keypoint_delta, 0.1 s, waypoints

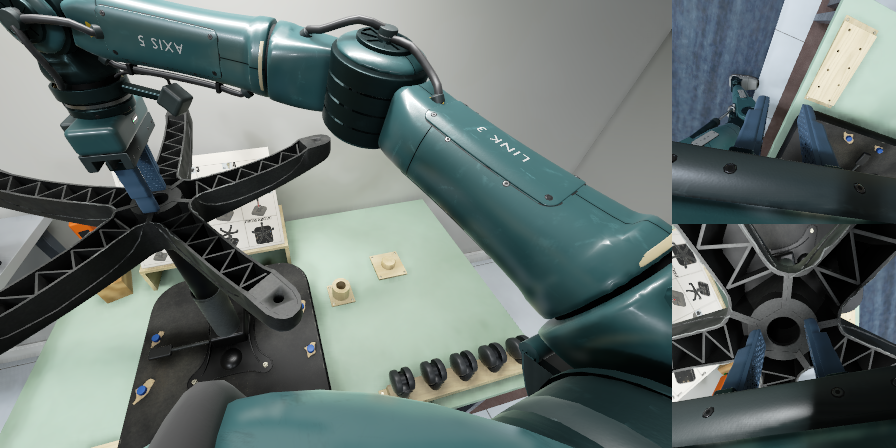R -263 244 321, -2 100 1, 24 2 -97, 40. L -502 433 -107, 0 100 0, -38 0 92, 30. Base. Head -22 44. Camera 770, 0 69 72, 100 0 0

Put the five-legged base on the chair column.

R499527499500499506503500498 L500501501500500499499499499 B500500500 E501500
